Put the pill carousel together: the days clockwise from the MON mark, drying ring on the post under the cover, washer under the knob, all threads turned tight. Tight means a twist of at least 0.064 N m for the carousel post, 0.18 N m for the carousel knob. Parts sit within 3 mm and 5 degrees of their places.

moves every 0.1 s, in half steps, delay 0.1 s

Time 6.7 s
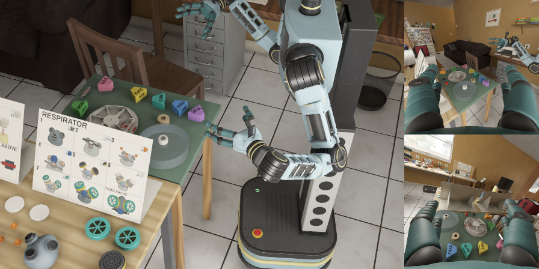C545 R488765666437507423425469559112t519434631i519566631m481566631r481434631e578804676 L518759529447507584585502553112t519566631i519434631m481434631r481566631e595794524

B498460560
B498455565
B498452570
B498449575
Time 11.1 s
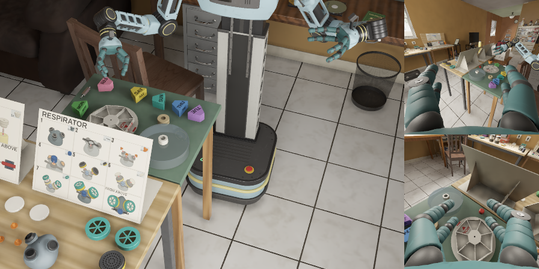C545 R414795631517550415404488473061t519460631i519537631m481537631r481463631e457802723 L599759623406507467467502594112t519566631i519434631m481434631r481566631e620794700

R370590518541550493500
R373590518539550492500
R373590518538550489500
R371590517536550488500
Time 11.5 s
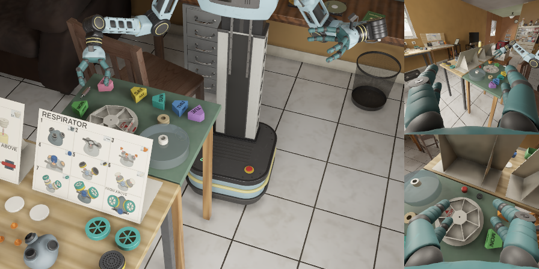C545 R395808634501565424400495494074t519455631i519545631m481545631r481456631e450800721 L599759624406507467467502594112t519566631i519434631m481434631r481566631e620794700

R373590518535548490500
R377588518534544492500
R402584516529534493500
R426574513523526497500
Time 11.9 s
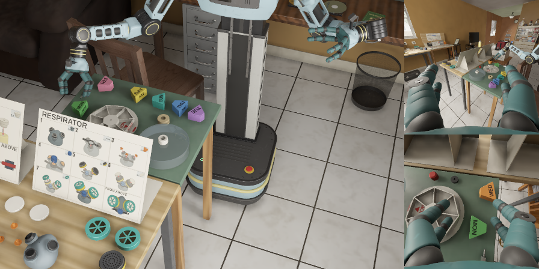C545 R372825637488580442402501522074t519455631i519545631m481545631r481455631e441795714 L599759623406507467467502594112t519566631i519434631m481434631r481566631e620794700

R458552509
hold
hold
hold
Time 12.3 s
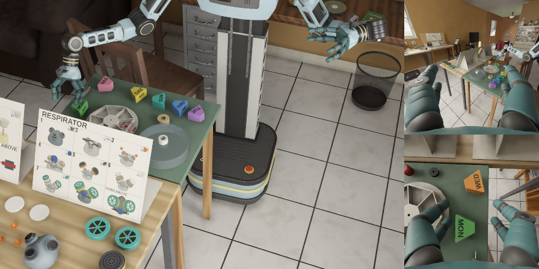C545 R364834638484585449405500530074t519455631i519545631m481545631r481455631e436792710 L599759623406507467467502594112t519566631i519434631m481434631r481566631e620794700

hold
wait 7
R502498504
hold
hold
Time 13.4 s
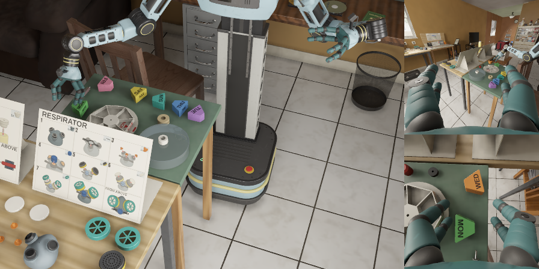C545 R365834638484585449405500530074t519455631i519545631m481545631r481455631e436792710 L599759623406507467467502594112t519566631i519434631m481434631r481566631e620794700

hold
hold
R513502510t500503500i500495500m500495500r500505500
R524506518t500514499i500480498m500480498r500520498
R534510526501498498500t500505500i500493500m500493500r500507500
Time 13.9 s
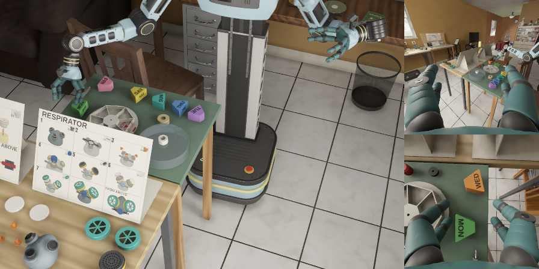C545 R365834639484585449405500530073t519455631i519544631m481544631r481456631e436793710 L599759623406507467467502594112t519566631i519434631m481434631r481566631e620794700

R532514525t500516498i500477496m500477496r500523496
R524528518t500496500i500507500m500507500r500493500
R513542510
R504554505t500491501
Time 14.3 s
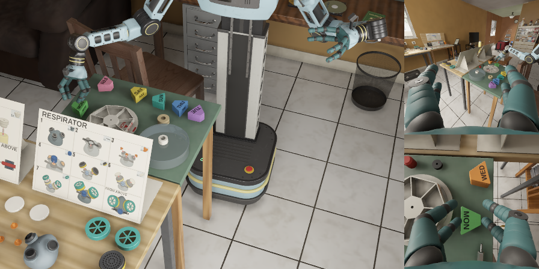C545 R370836642485585449405500530043t519468630i519527630m481527630r481473630e440795714 L599759624406507467467502594112t519566631i519434631m481434631r481566631e620794700

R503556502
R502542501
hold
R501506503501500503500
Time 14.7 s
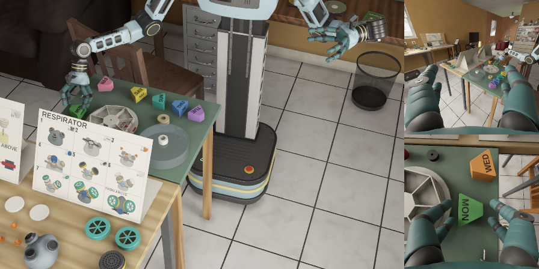C545 R371845642485585449404501529064t519459631i519539631m481539631r481461631e442796714 L599759623406507467467502594112t519566631i519434631m481434631r481566631e620794700

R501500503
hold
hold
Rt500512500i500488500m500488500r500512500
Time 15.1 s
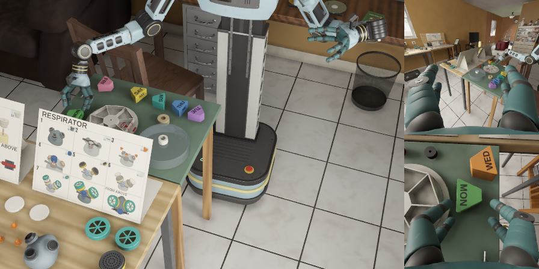C545 R371846643484585450404500529064t519459631i519540631m481540631r481460631e442796714 L599759623406507467467502594112t519566631i519434631m481434631r481566631e620794700

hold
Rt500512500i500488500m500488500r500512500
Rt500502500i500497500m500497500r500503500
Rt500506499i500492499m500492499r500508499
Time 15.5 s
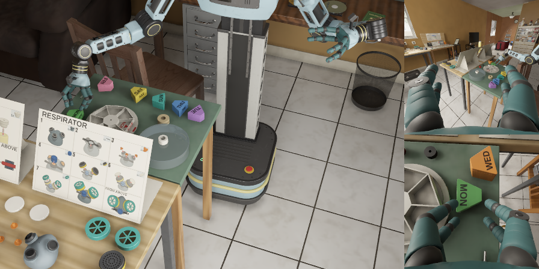C545 R371846643484585450404500529045t519470631i519531631m481530631r481469631e442796714 L599759623406507467467502594112t519566631i519434631m481434631r481566631e620794700

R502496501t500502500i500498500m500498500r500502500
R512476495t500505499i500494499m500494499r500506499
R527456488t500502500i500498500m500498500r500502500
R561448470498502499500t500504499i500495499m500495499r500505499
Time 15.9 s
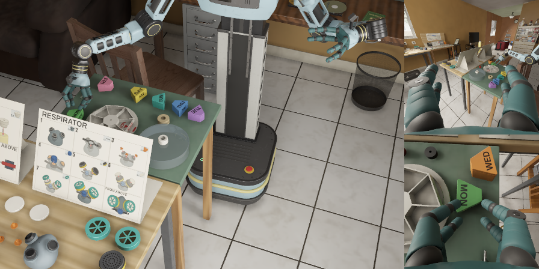C545 R371845642484585450404500530033t519475631i519524631m481524631r481476631e442796714 L599759623406507467467502594112t519566631i519434631m481434631r481566631e620794700

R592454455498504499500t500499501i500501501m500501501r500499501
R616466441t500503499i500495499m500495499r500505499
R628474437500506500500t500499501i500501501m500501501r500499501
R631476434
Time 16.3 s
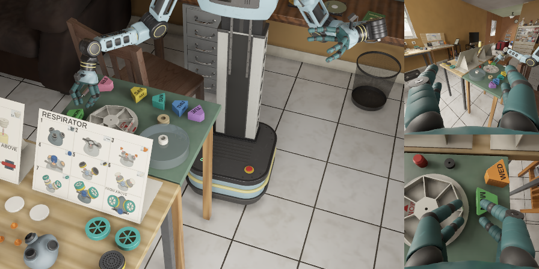C545 R383838636483585450405500531029t519477631i519522630m481522630r481478630e449799715 L599759623406507467467502594112t519566631i519434631m481434631r481566631e620794700

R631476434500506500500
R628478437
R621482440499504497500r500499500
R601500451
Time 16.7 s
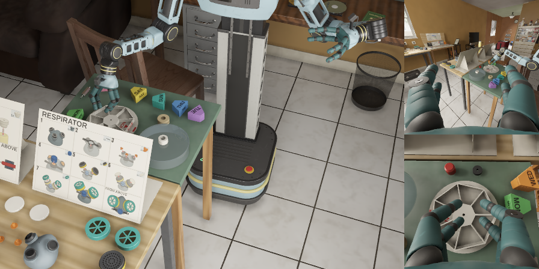C545 R404834625481585451406499534030t519476631i519522631m481522631r481478631e460803712 L599759623406507467467502594112t519566631i519434631m481434631r481566631e620794700

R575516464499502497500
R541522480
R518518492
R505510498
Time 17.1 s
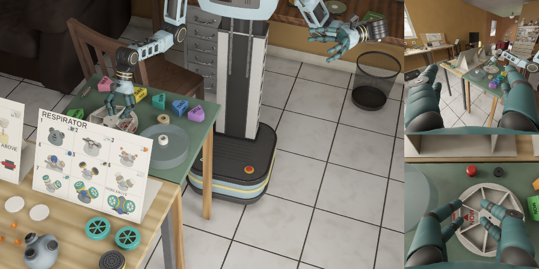C545 R418835618481585451407500535030t519476632i519522631m481522631r481477631e468803709 L600760623406507467467502594112t519566631i519434631m481434631r481566631e620794700

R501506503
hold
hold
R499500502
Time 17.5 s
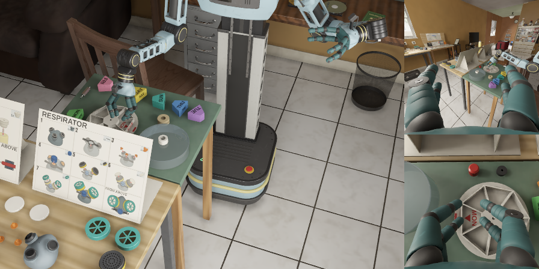C545 R418837618482585451406500535030t519476632i519522631m481522631r481477631e468803709 L599759623406507467467502594112t519566631i519434631m481434631r481566631e620794700

hold
R499500502
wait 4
R499500502
hold
hold
R473488515t500489500i500512500m500512500r500489500
R444480530499498502500t500479500i500523500m500523500r500478500
R405480550
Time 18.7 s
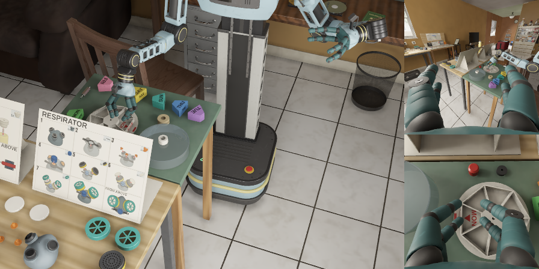C545 R418837618482585451406500535035t519474632i519525631m481525631r481475631e468803709 L599759623406507467467502594112t519566631i519434631m481434631r481566631e620794700

R376486565500496500500t500489499
R357492573500494500500
R351494577500494500500
R351494577499494502500
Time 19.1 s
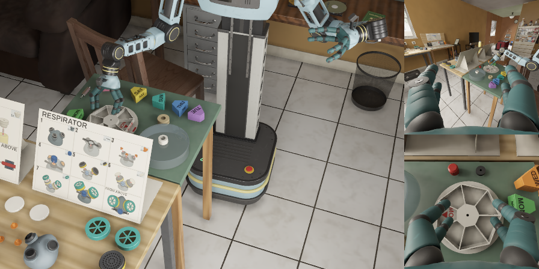C545 R400834627483585450406500533073t519455631i519544631m481544631r481456631e458802712 L599759623406507467467502594112t519566631i519434631m481434631r481566631e620794700

R356496575
R379508565499496502500
R408520549
R444520530
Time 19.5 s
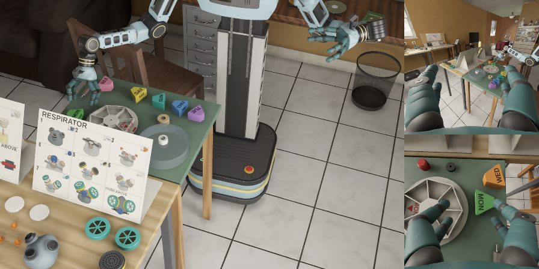C545 R377834639484585449405500530074t519455631i519545631m481545631r481455631e445798714 L599759623406507467467502594112t519566631i519434631m481434631r481566631e620794700

hold
hold
hold
hold
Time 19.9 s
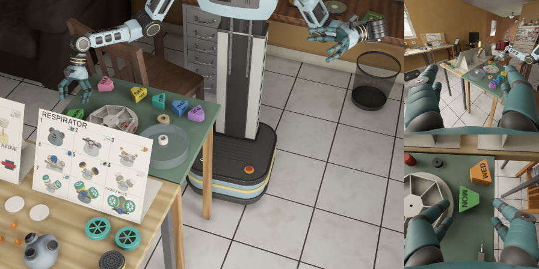C545 R370837643484585449404500529074t519455631i519545631m481545631r481455631e442796714 L599759623406507467467502594112t519566631i519434631m481434631r481566631e620794700

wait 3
R502500501
hold
hold
R498498476
R494498450
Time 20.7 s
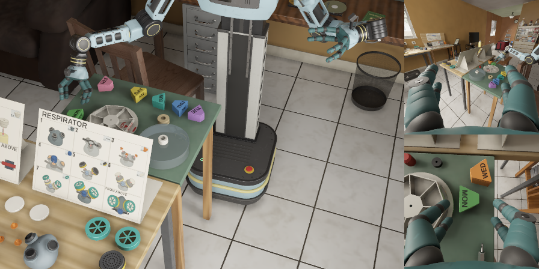C545 R370837643484585449405500530074t519455631i519545631m481545631r481455631e442796714 L599759623406507467467502594112t519566631i519434631m481434631r481566631e620794700

R491498431
R491498431
R494498450
R496496475500502500500
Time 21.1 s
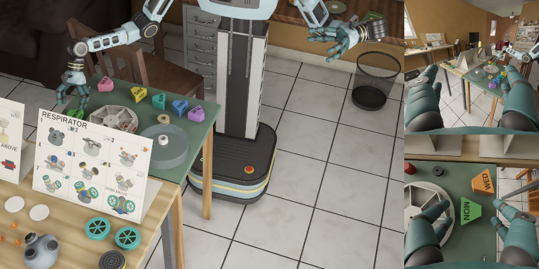C545 R369837633484585450404500530074t519455631i519545631m481545631r481455631e439794707 L599759623406507467467502594112t519566631i519434631m481434631r481566631e620794700

hold
hold
hold
hold
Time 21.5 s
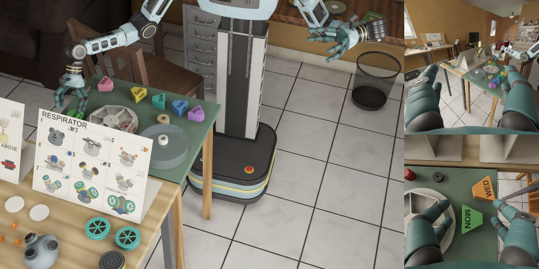C545 R368837630484585450405500530074t519455631i519545631m481545631r481455631e438793704 L599759624406507467467502594112t519566631i519434631m481434631r481566631e620794700

R499518502t500512500i500488500m500488500r500512500
R499534506
R499548506t500512500i500488500m500488500r500512500
R500550504t500512500i500488500m500488500r500512500
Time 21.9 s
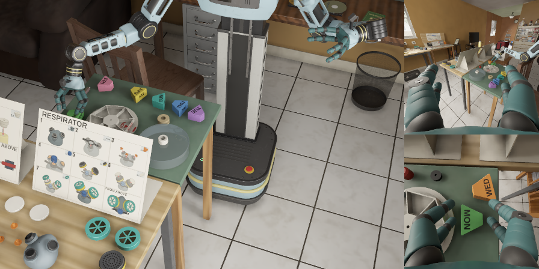C545 R368840630484585450405500530054t519465631i519536631m481536631r481465631e438792704 L599759623406507467467502594112t519566631i519434631m481434631r481566631e620794700

R501536503t500505500i500495500m500495500r500505500
Rt500504499i500493499m500493499r500507499
Rt500504499i500492498m500489498r500511498
Rt500505499i500491498m500488498r500512498
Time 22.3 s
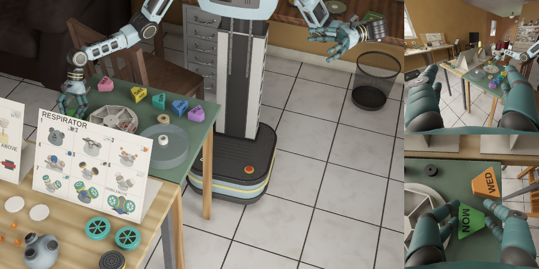C545 R368845631484585450405500530038t519473631i519527631m481531631r481469631e438792703 L599759623406507467467502594112t519566631i519434631m481434631r481566631e620794700

Rt500504499i500492498m500487497r500513497
R503498502t500503499i500494498m500485497r500515497
R520476497500502500500t500503499i500495498m500484496r500516496
R544454491t500503499i500496499m500483496r500517496
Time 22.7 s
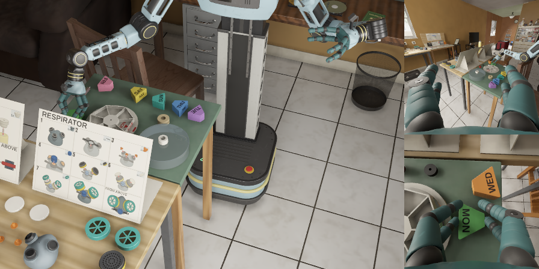C545 R368845631484585450405500531024t519478629i519518629m481531631r481470631e438793704 L599759623406507467467502594112t519566631i519434631m481434631r481566631e620794700

R585444479i500497499m500482495
R624452471500504500500m500482496r500518496
R653462465500504500500e583540524
R664470462
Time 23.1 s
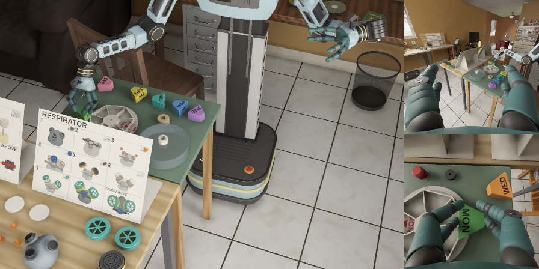C545 R379839628483585450405499532018t519481629i519515628m481531631r481470631e445797706 L599759623406507467467502594112t519566631i519434631m481434631r481566631e620794700

R667472461498504499500
R661478463498504499500
R635494468
R603512476499502497500
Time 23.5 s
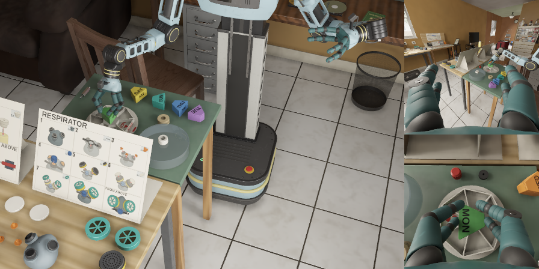C545 R408834621481585450406499535018t519481629i519515627m481530631r481470631e460802709 L599759623406507467467502594112t519566631i519434631m481434631r481566631e620794700

R562518487
R531516494
hold
R502506501500500500500
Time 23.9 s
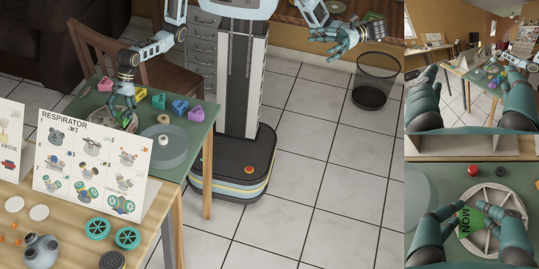C545 R418836618481585451406500535018t519481629i519515627m481530631r481470631e468803709 L600760623406507467467502594112t519566631i519434631m481434631r481566631e620794700

hold
R499502502
hold
hold
R501500503
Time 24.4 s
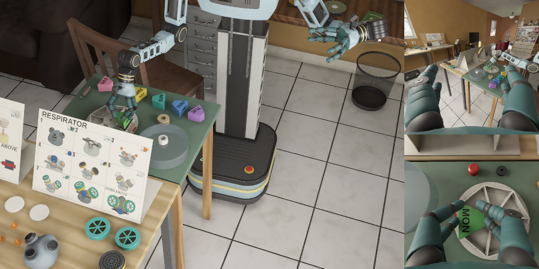C545 R418837618481585451406500535018t519481629i519515627m481530631r481470631e468804709 L599759623406507467467502594112t519566631i519434631m481434631r481566631e620794700

hold
R501504503
R499508502
R499514502
R501514503
R501514503
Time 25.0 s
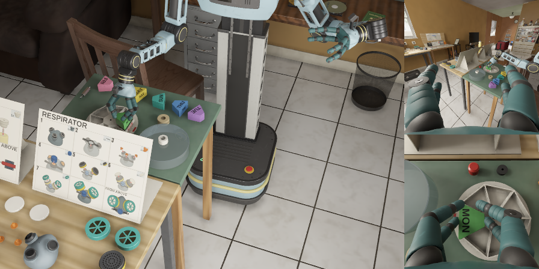C545 R418838618481585451406500535018t519481629i519515627m481530631r481470631e468804710 L599759623406507467467502594112t519566631i519434631m481434631r481566631e620794700

R501514503
R501514503
R501514503
R499512502
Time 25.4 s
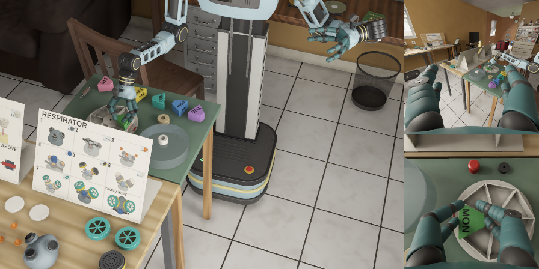C545 R419841618481585451406500535018t519481629i519515627m481531631r481470631e469804710 L599759623406507467467502594112t519566631i519434631m481434631r481566631e620794700

R499508502
hold
hold
hold
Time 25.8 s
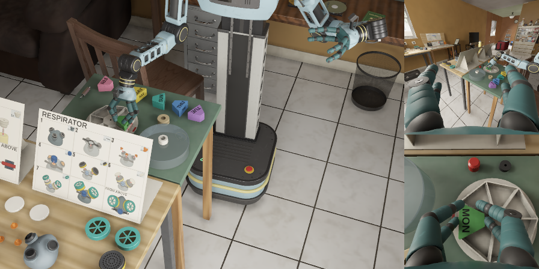C545 R419842618481585451406500535018t519481629i519515627m481531631r481470631e469804710 L599759623406507467467502594112t519566631i519434631m481434631r481566631e620794700

hold
Rt500499500i500501500m500484496r500516496
Rt500492501i500509502m500492498r500508498
Rt500483503i500520504m500504500r500496500
Rt500481502i500524503m500509500r500490500
Rm500510500r500489500
Rr500492500
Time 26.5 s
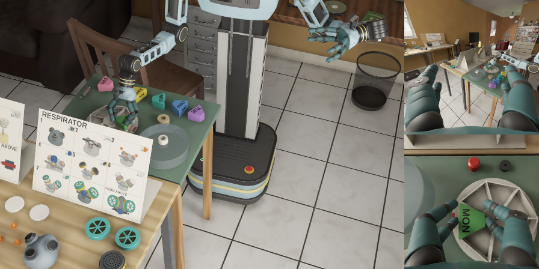C545 R419843618481585451406500535049t519466631i519531631m481534631r481466631e469804710 L599759623406507467467502594112t519566631i519434631m481434631r481566631e620794700

Rm500503500r500497500
hold
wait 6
R499476502
R503452502500496500500
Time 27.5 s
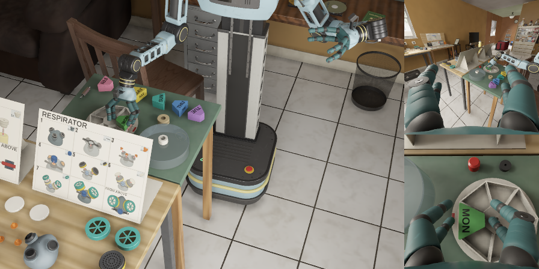C545 R419843618481585451406500535064t519460631i519540631m481541631r481459631e469804710 L599759623406507467467502594112t519566631i519434631m481434631r481566631e620794700

R525430505503474499500
R554428510508446498500
R586448514513416498500
R607472519517394498500
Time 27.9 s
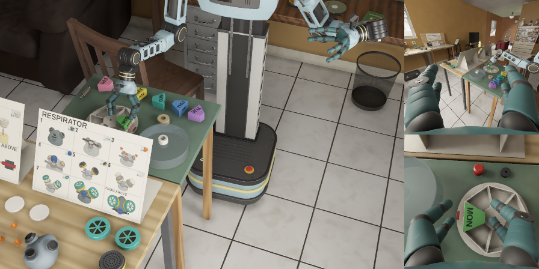C545 R422834618486586450403499525065t519460631i519540631m481541631r481459631e467804710 L599759623406507467467502594112t519566631i519434631m481434631r481566631e620794700

R619494521516382500500
R624504524515376502500
R627506528509376500500
R625506531504374500500
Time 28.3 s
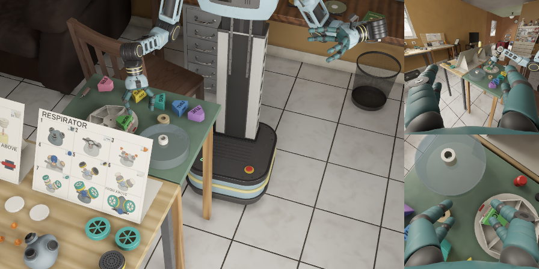C545 R441831621514590458406498466065t519460631i519541631m481541631r481459631e459803713 L599759623406507467467502594112t519566631i519434631m481434631r481566631e620794700

R624506536504374498500
R622506537502374497500
R620506536500376491500
R616506535499376486500e455478454
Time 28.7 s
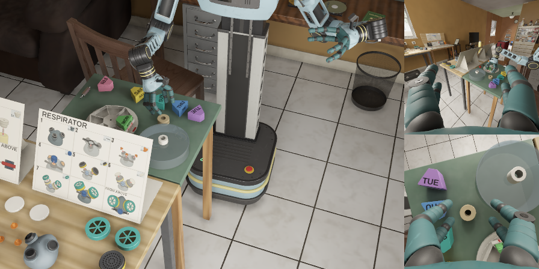C545 R461832626535591479450499413065t519460631i519541631m481541631r481459631e453801711 L599759623406507467467502594112t519566631i519434631m481434631r481566631e620794700

R609504534501378473500e440464439
R600504534506382462500e432452420
R593504530514386455500e451444396
R586504526520394452500e478442380
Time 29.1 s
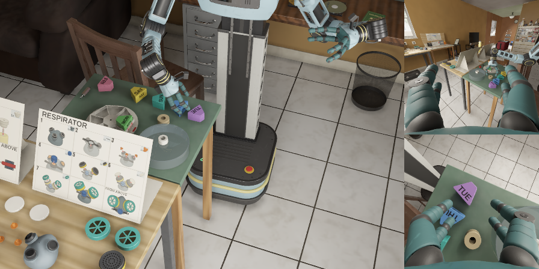C545 R480833632549587509516501401065t519460631i519541631m481541631r481459631e445796702 L599759623406507467467502594112t519566631i519434631m481434631r481566631e620794700

R570514519521412459500e503446385
R552524513518434471500e524460405
R530522508512460484500
R513514505
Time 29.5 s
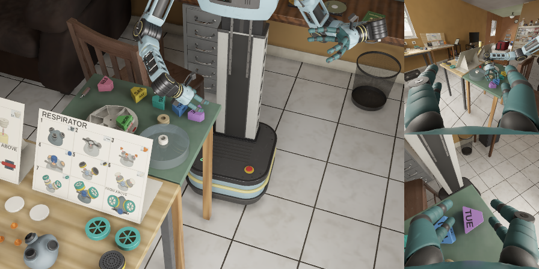C545 R493835636553571546564501423065t519460631i519541631m481541631r481459631e444788684 L599760623406507467467502594112t519566631i519434631m481434631r481566631e620794700

hold
hold
hold
hold
